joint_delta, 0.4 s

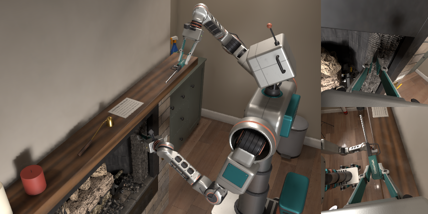R joints 116 14 -60 67 -115 127 -70, 525 -13 1462, 11 50 -86, 99 2 14, 28. L joints 14 6 -6 104 -160 56 141, 701 166 999, 84 -46 -28, -48 -88 0, 13. Torso joints 371. Camera -143 1505 2221, 40 -74 -54, -88 -47 0

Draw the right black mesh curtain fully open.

R499503501502501500499472 L501495499499493501500487
